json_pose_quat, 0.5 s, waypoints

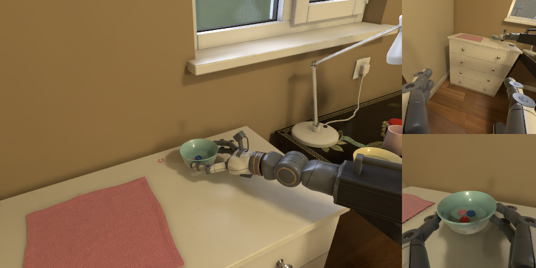R 442 -918 49, 45 -86 -22, -89 -46 -1, 89, tips 0 -57 145, 12 54 147, -12 45 146. L 592 27 82, 20 -94 -27, -97 -23 9, 126, tips 0 75 145, 12 -74 147, -12 -74 147. Camera 727 -340 515, -36 -77 -52, -89 44 -4
{"right": {"position": [0.442, -0.918, 0.049], "rotation": [0.319, 0.667, -0.408, 0.535], "gripper": 0.089, "thumb": [0.000, -0.057, 0.145], "index": [0.012, 0.054, 0.147], "middle": [-0.012, 0.045, 0.146]}, "left": {"position": [0.592, 0.027, 0.082], "rotation": [0.400, 0.643, -0.473, 0.451], "gripper": 0.126, "thumb": [0.000, 0.075, 0.145], "index": [0.012, -0.074, 0.147], "middle": [-0.012, -0.074, 0.147]}}

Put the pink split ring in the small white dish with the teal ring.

{"right": {"position": [0.503, -0.945, 0.053], "rotation": [0.297, 0.690, -0.399, 0.526], "gripper": 0.074, "thumb": [0.000, -0.041, 0.146], "index": [0.012, 0.041, 0.147], "middle": [-0.012, 0.035, 0.146]}}
